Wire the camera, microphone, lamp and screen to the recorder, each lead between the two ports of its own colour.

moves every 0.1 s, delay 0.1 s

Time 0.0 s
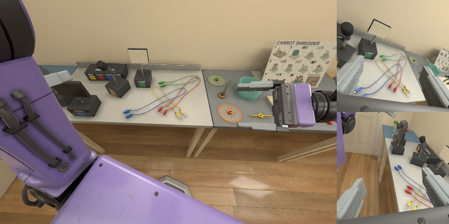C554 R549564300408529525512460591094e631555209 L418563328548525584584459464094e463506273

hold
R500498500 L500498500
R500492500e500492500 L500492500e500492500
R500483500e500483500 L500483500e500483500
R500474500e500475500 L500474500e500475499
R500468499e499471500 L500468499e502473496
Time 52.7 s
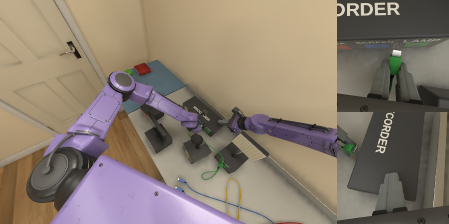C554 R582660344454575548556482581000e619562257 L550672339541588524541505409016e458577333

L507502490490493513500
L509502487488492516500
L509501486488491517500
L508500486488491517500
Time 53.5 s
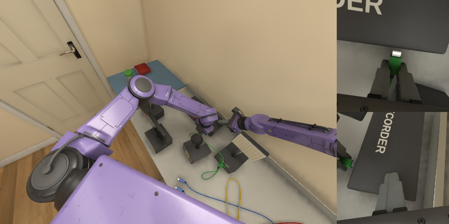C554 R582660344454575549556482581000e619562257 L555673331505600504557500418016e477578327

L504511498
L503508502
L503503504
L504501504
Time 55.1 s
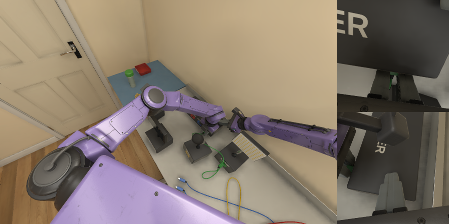C554 R584660345456574550556480580000e621563258 L561676333498600498559500420016e489584322

R498500498 L499500500
R499498498 L497501497
R499497498
hold
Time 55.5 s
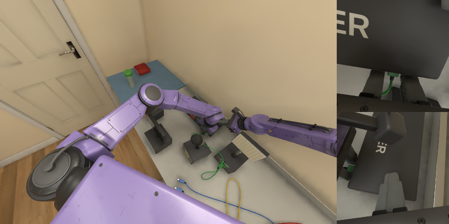C554 R581660344454575548556482581000e619561256 L559676332500600500559500420029e484583322

hold
hold
hold
R500488500 L499489500
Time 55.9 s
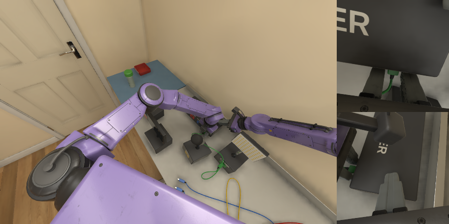C554 R581659344454575548556482581000e618561257 L559676332501600500559500420029e484583323

R499474499 L499476500
R500456498 L499459499
R500445495e497461482 L499449498
R501438492 L496442494
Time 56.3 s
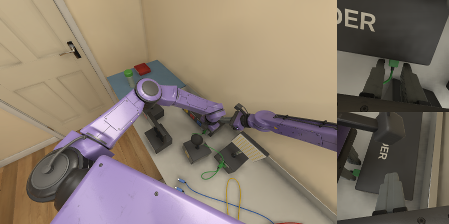C554 R582650343454575548556482581000e618555255 L559667332501600500559500420029e483578324

R501435490 L494440490
R501434489 L492439486
R501433488 L490439485
R501433488 L489438484
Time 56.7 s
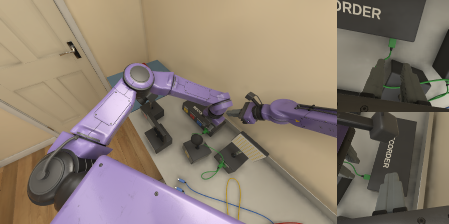C554 R582628340454575549556482581000e616540247 L557647329501600501559500420029e478566326

R501433489 L489438484
R501434489 L489439484
R501436489e487475470 L490441485
R502441490 L491447486
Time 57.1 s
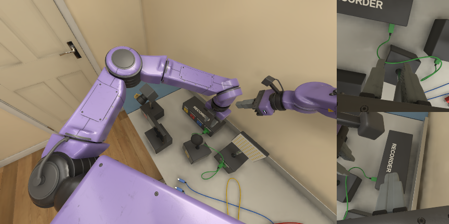C554 R583603336454575548556482581000e610525233 L553624323501600501559500420029e470550325

R502450491 L493456488
R501467495 L495471492
R500484498
hold
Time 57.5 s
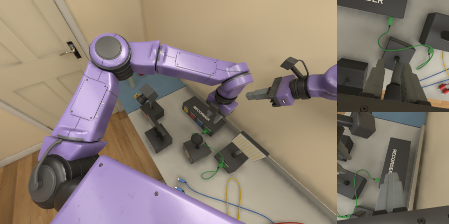C554 R583589334454575548556482581000e608521228 L551612320501600501559500420029e467544323

R500500501
hold
L500500500 B499500501
B494500505
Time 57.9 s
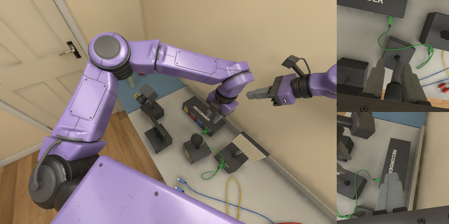C554 R583589333454575548556482581000e607521227 L551612320501600500559500420029e467544322

B483500512
B469500520
B457500523
B447499529
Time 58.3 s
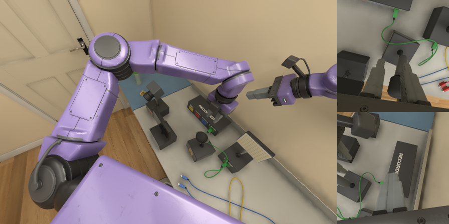C554 R583590333454575548556483581000e608521226 L551612319500600500560500420029e468544323

R498497495 L498497495 B439499538
R499499498 B434499543
B432499546
B432498548
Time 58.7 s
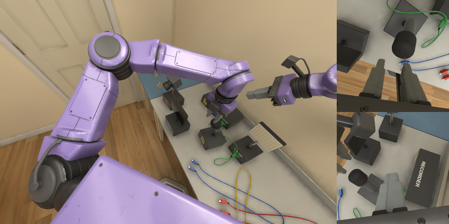C554 R583589334454575548556482581000e609521229 L551611320501600500559500420029e470544326

B434498548
B439499544
B446499539
B456500533
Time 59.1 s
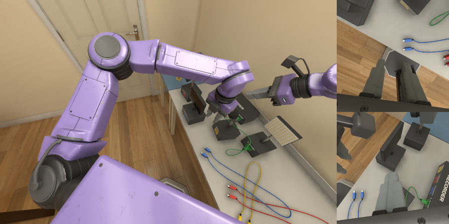C554 R583589334454575548556482581000e609521229 L551611320501600500559500420029e470544326

B467500526
B480501516
R503502503 L503502503
hold
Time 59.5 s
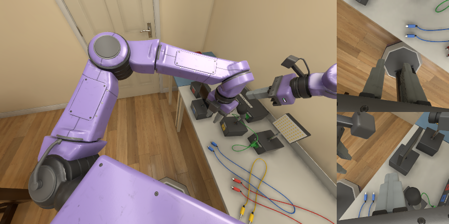C554 R583589334455575548556482581000e608521228 L551611320501600501559500420029e468544324

hold
hold
hold
hold
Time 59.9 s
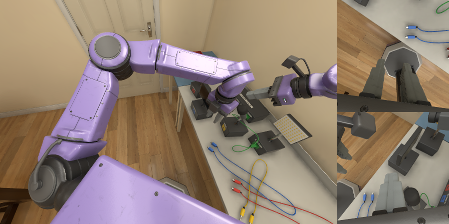C554 R583589333454575548556482581000e607521227 L551612320501600500559500420029e467544322

hold
hold
hold
hold
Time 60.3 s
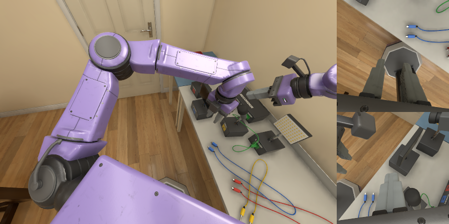C554 R583589333454575548556482581000e607521227 L551612320501600500559500420029e467544322

hold
R496510496498501499530 L496499507500498492505 B500500500
R494522492496501498500 L494499515501496485500
R490538488493502496500 L491498523501494479500
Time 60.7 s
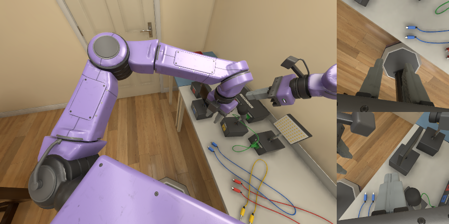C554 R582592333455576547556483581030e606521228 L550611322507600501561496421034e462545325

R486547486491503495500 L489498525500494477500
R484554483490503494500 L489497525500494476500
R484557481490504494500 L490496523500495476500
R485559480490504494500 L491496523500495476500
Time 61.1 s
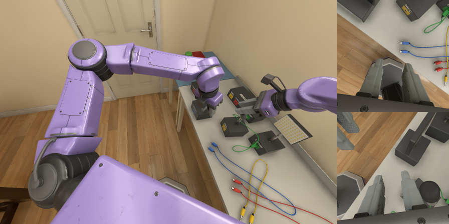C554 R579606328461582541557487581030e604519231 L548611329531595502563482424034e449549328

R485559480490504494500 L491496523499495477500
R484560480489504493500 L490496524498495477500
R484560480489504493500 L489495525498495477500
R484559480489504493500 L488495525498495476500
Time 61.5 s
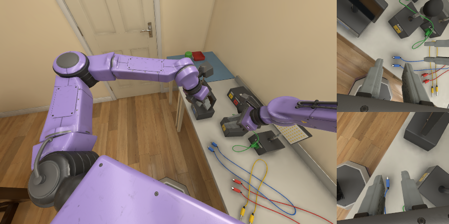C554 R573627322469589532561493579030e597519242 L544609337555583504560464428034e432558329

R484559480490504493500 L488495524498495476500
R485559480490504493500 L489494524497495476500
R485559480490504493500 L489494523497496476500
R486557482491504493500 L489494524497497476500
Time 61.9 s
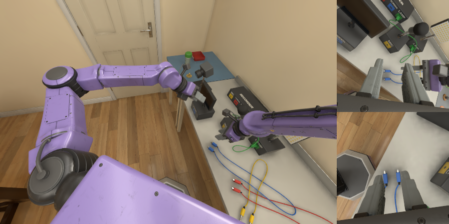C554 R568647315478595522564497577030e589523256 L541607345576565506551446433034e418568326

R487554485491504493500 L488494524497497476500
R490549491493503494500 L487494524496497476500
R494541497495502496500 L487494523496497478500
R497527500 L491496517498498484500
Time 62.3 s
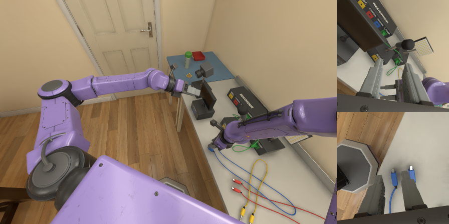C554 R564667310486598512567500574030e577535272 L536605354592539506534430437034e407580320

R500513500499501499500
hold
L501499499
hold
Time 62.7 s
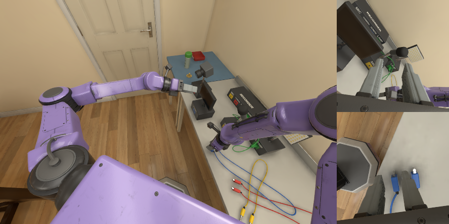C554 R563671310487598512568500573030e575538274 L535604357595532507529427438034e405584319

R499502500
R498513502
R497525503
R497528503
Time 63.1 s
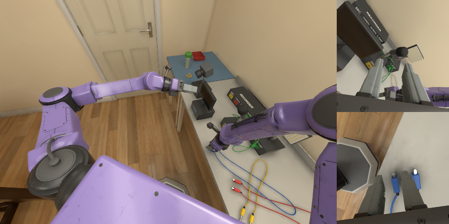C554 R563674311487598512568500573030e575541276 L535604357595532507529427438034e406584319

R497522502
R498512501
hold
hold
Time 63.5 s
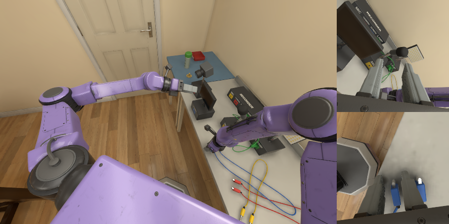C554 R562680311487598512568500573030e575546278 L535605356595532507529427438034e406584319

R500500500500500500470
hold
R501500500
hold
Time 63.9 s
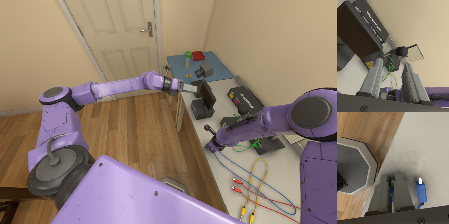C554 R562680311487599511568500573011e575546279 L535604356595532507529427438034e406584319

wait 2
R500489500501501500500 L501501498
R500479500502504501500 L501502496
R499470502503510502500 L502503493
R499468504505515503500 L502503492
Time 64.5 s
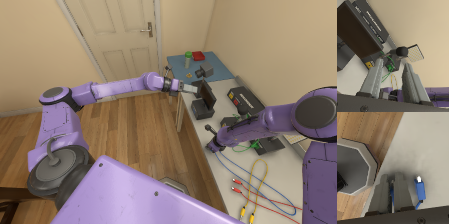C554 R562677311487598513569500573011e575544277 L535605356595532507529427438034e406584319

R499469508506519504500 L502503491
R500470512507521505500 L503504491
R499471516507521506500 L503505490
R499472517506521507500 L504505489
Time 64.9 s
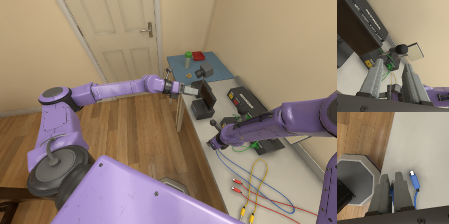C554 R562665314486596523584499555011e578534271 L536606353595532507529427438034e406583319

R498472518506520507500 L504505488
R499472518506521508500 L504505487
R498472519507520508500 L504506486
R499473519507520509500 L504507485
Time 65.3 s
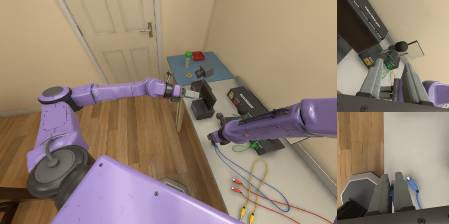C554 R562657319485594532593502536011e580530267 L537608350595532507529427438034e405583319

R499473519507520509500 L505508485
R499472518506520510500 L505508485
R499471518506519510500 L505507485
R498472518506519511500 L504507485
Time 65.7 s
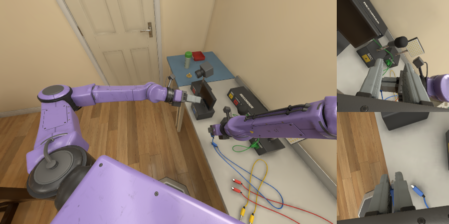C554 R561646327484588544599512510011e584525261 L539611344595532507529427438034e406581320

R498472519507519511500e512494487 L504507485
R498472519507519512500e512495488 L505507486
R499472519507518512500 L507506488
R499471518506517513500 L508506491499500500500
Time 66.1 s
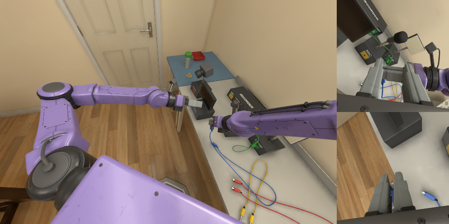C554 R561638332484583553597524492011e587524258 L540613340595532507529427438034e407579321

R499472518506517514500 L510505495
R499471518506517514500 L511505498
R499472518506517514500 L511503500
R499471518507516514500 L510503501
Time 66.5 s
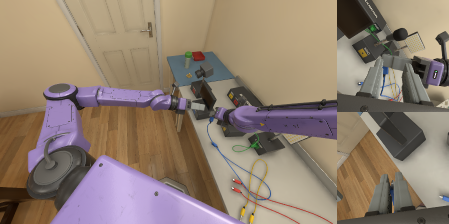C554 R560628338483577562588540475011e592523254 L543615338595532507529427439034e409582322

R499471518507516515500 L509503501
R498473517506515515500 L508503501
R499481512504510511500e518510494 L506502500
R500491506502505506500
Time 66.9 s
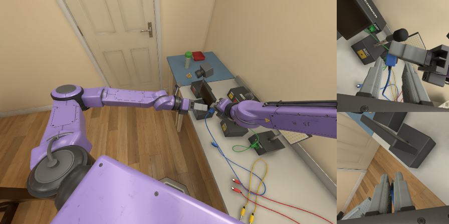C554 R560618345483568571572558462011e600526250 L547616338595532507529427439034e413585324

R500497502
hold
hold
hold
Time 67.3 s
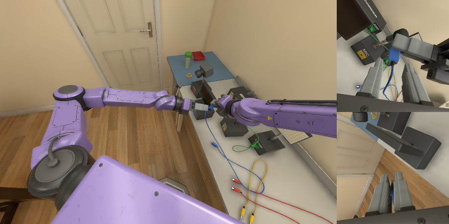C554 R560616346483567573569560461011e602527249 L547616338595532507529427439034e413585324

hold
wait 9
L512504501501500499500
L524507501501499498500
L527509501
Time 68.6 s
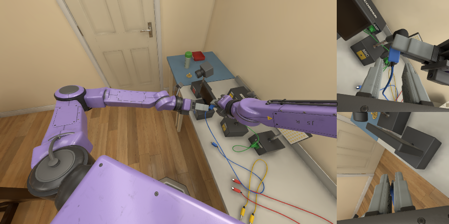C554 R560616346483567572570560461011e602527250 L549616338595531507529427438034e414586324

L521507501
L511503501
L504501500
hold
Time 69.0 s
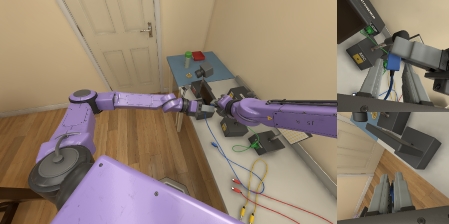C554 R560616346483567572569560461011e601527249 L556619338595530508528427438034e420592326

L499500500501500500466
L500500500
hold
hold
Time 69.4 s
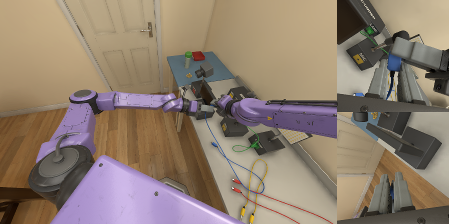C554 R560616346483567573570560461011e602527249 L556619338595530508528427438020e420593326

hold
hold
R500500500500500500515
hold
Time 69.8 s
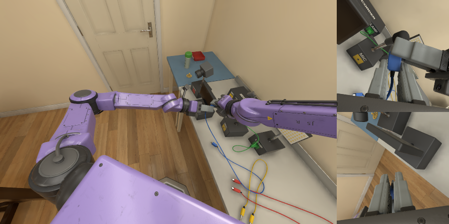C554 R560616346483567573570560461025e602527249 L556619338595530508528427438020e420593326

hold
hold
R500496495 L499501502
R502489488 L499504506
R503488485500499498500 L496511511502500502500
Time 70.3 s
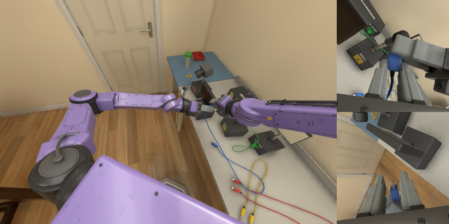C554 R560616345483567573570560461026e602526248 L556619339595530508528427438020e420592326

R502493489500498495500 L493519515506502507500
R499507500500495490500 L490526520511503511500
R495521513500492486500 L487532526514504515500
R493533522500489482474 L485536528515505516500
